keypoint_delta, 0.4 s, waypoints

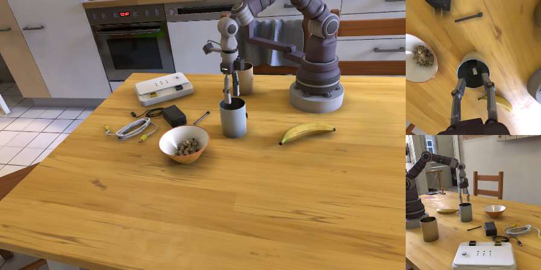R 34 423 773, -1 100 0, 55 1 83, 35. Camera 553, -7 58 81, 99 11 0

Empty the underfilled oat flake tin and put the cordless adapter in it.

R506481493459499480506498545
